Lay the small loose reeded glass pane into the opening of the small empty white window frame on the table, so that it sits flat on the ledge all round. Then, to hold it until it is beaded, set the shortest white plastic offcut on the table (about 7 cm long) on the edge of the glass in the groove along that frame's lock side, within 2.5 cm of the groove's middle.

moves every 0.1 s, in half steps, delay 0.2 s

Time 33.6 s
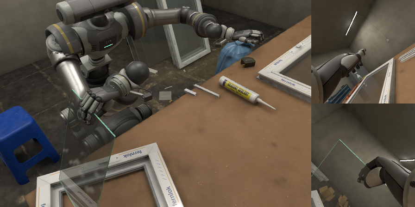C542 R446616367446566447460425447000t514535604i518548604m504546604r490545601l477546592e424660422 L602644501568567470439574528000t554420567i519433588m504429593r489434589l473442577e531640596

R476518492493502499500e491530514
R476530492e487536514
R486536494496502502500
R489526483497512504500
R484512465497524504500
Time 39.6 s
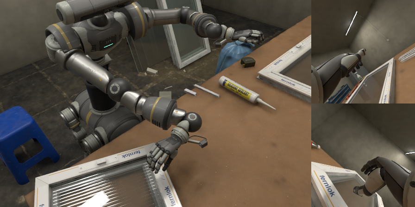C542 R490676368453571447453430447045t512511604i517568606m503569605r490568602l477570592e452649442 L602644501568567470439574528000t554420567i519433588m504429593r489434589l473442577e531640596

Rt500485500i497516500m501472477r501474485l503480496
Rt500482499i496515499m502474466r502468468l506464480
Rt501485498i497512497m502484466r502475459l505466464
Rm501494482r501490469l502483463
Rt500497499l501496478
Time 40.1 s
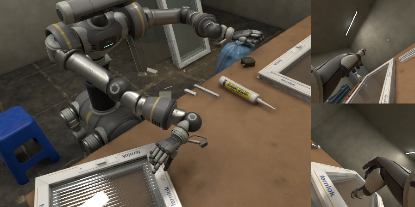C542 R490676367454571447453430447052t512498605i515583606m504542584r490544588l479550588e452649442 L602644501568567470439574528000t554420567i519433588m504429593r489434589l473442577e531640596

Rm500499496l500502493
Rr500500498l500501497
hold
hold
hold
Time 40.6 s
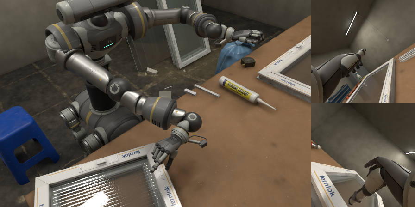C542 R490676367454571447453430447060t513490603i513589604m505536563r491534557l482533552e452649442 L602644501568567470439574528000t554420567i519433588m504429593r489434589l473442577e531640596

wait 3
R508502511502490499500e477540491
R508500523501484497500e450578483
R500498527497484495500e445576481
R503496532497480495500e448558482
R510498545499472494500
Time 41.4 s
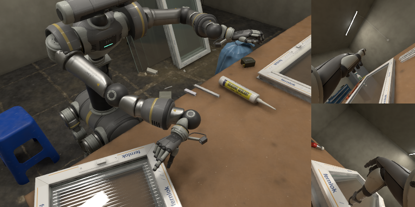C542 R491676370458572445455430444060t512490603i513589604m505536562r491534556l482533550e447657440 L602644501568567470439574528000t554420567i519433588m504429593r489434589l473442577e531640596

R512500553500466491500
R512500553500464491500
R512498553500464491500
R513498554499466489500
R513498554499466489500
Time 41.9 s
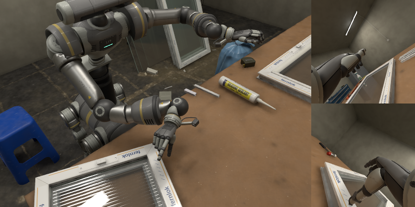C542 R494675381479574436467433434060t512490603i513589604m505536562r491534556l482533550e433672437 L602644501568567470439574528000t554420567i519433588m504429593r489434589l473442577e531640596

R514500553500464491500
R513500550500464491500
R511500551498466492500e462520497
R512500553498466492500e461516495
R513500550500464491500
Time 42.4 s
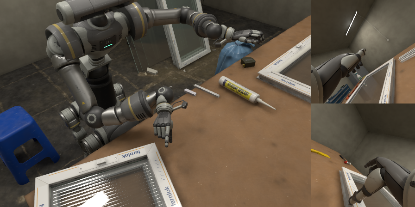C542 R498675396508574433485435426060t512490603i513589604m505536562r491534556l482533550e422681438 L602644501568567470439574528000t554420567i519433588m504429593r489434589l473442577e531640596

R513500550502464490500
R513500550500466491500
R513500552499464489500
R513500552499464489500e465506493
R513500550500466491500e469502492
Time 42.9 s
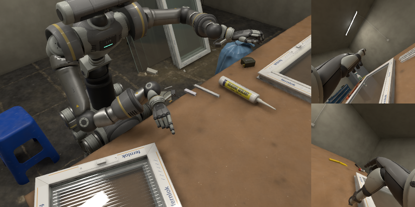C542 R502675410535572440504435424060t512490603i513589604m505536562r491534556l482533550e412686437 L602644501568567470439574528000t554420567i519433588m504429593r489434589l473442577e531640596

R513500552501466493500e474502493
R515502555504468495500
R518502561505470497500
R522500568507472501500
R523502574512474505500e516500505
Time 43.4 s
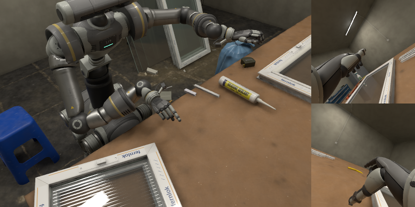C542 R507675425558569456523434428060t512490603i513589604m505536562r491534556l482533550e405687436 L602644501568567470439574528000t554420567i519433588m504429593r489434589l473442577e531640596

R525502577514476509500e527498508
R527502583515478510500e539502518
R529502586516482514500e550502526
R532504592519484519500e562500533
R534504595520484521500e568498539
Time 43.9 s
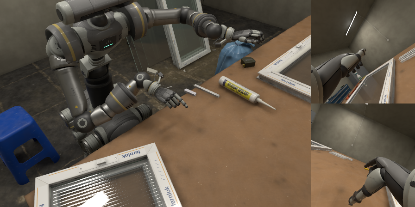C542 R513676446562575478543444430060t512490603i513589604m505536562r491534556l482533550e410688439 L602644501568567470439574528000t554420567i519433588m504429593r489434589l473442577e531640596

R533504598520484521500e566496544
R532506596520484521500e565492547
R532504596522484520500e568476530
R533508593522484520500e568456510
R531514585519486519500e563446496
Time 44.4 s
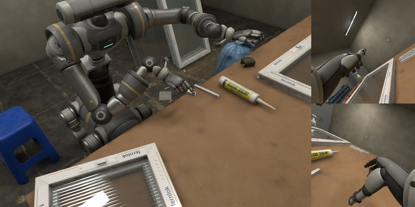C542 R521677473548588501562467429060t512490603i513589604m505536562r491534556l482533550e428687450 L602644501568567470439574528000t554420567i519433588m504429593r489434589l473442577e531640596

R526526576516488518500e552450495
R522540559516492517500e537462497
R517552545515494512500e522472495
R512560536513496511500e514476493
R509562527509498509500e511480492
